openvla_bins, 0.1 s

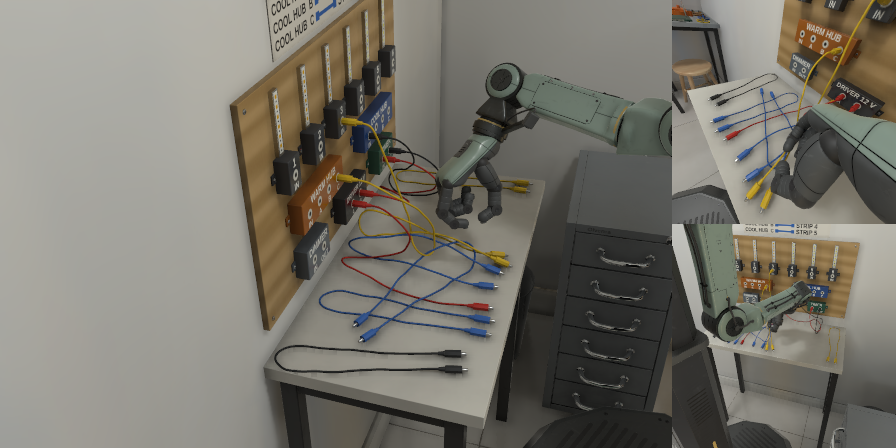R 254 4 1285, 24 95 19, -96 26 -8, 7, tips 22 37 129, 24 75 131, 8 52 89, -14 49 80. Base. Camera 780, -6 -85 -53

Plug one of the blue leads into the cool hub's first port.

131 138 129 123 106 119 16 128 128 128 128 128 128 128 128 128 128 128 128 128 128 128
